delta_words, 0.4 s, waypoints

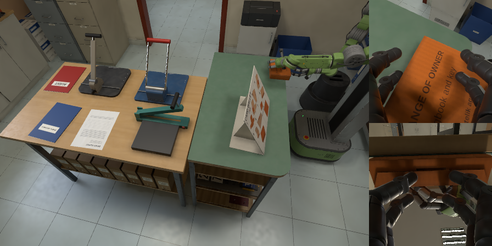R 719 1034 1251, -98 1 19, -19 0 -98, 42, tips 18 -25 147, 18 33 148, -18 25 147, -18 -34 148. L 609 1014 1299, -2 61 79, 98 -16 15, 79, tips 18 48 147, 18 -47 147, -18 -49 147, -18 47 147. Base. Camera 1075, -5 79 61, 100 6 0

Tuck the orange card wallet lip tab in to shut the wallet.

R right 13 up 1 near 2 tipaway 0 close 7t500501499i500494500m500500500r500500500 L right 1 down 4 near 1 tipaway 0 open 1t500500500i500500500m500509500r500493501 B500500500
